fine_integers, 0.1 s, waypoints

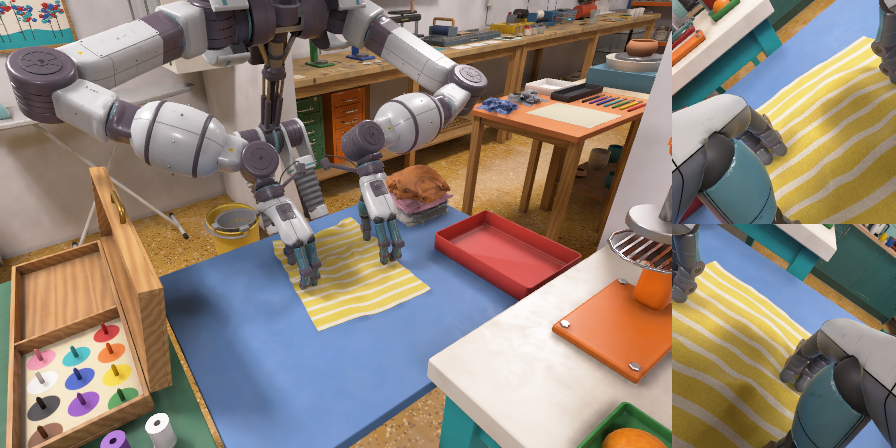R 618 -294 21, 1 0 -100, 100 -7 1, 73, tips 21 11 153, 30 105 155, 6 105 154. L 648 -98 22, 0 0 -100, -98 18 0, 83, tips 21 -7 153, 30 -110 155, 6 -110 154. Base. Camera 1302 -621 585, -73 46 -51, 55 83 -5
61771,-29401,2068,22931,21431,99,7347,2147,1100,15341,3007,10509,15482,570,10465,15439,64814,-9819,2154,20094,-24108,-30,8256,2121,-670,15333,2967,-10960,15481,592,-10972,15426,0,0,0

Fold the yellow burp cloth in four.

61744,-29399,1832,22968,21469,29,7283,2086,1204,15337,3001,10495,15482,570,10565,15439,64824,-9821,1690,20046,-24150,-33,8297,2128,-711,15330,2961,-10901,15479,597,-10997,15429,-61,0,0
